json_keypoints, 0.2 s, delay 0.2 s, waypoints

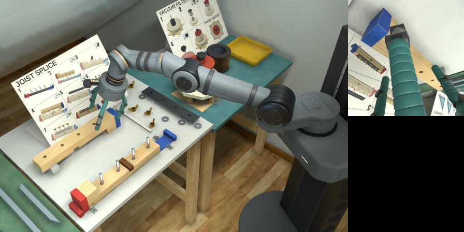R 699 -407 105, 31 -15 -94, -43 86 -28, 112. Base. Camera 820 678 1107, -26 -68 -69, -93 36 -1
{"arm": {"points": [661.9, -388.2, 217.5, 727.5, -463.5, 123.7, 671.0, -349.8, 86.2]}, "base": [0.0, 0.0, 0.000]}

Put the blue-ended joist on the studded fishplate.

{"arm": {"points": [672.1, -395.9, 175.3, 737.6, -471.3, 81.5, 680.3, -358.1, 43.9]}, "base": [0.0, -0.3, 0.000]}
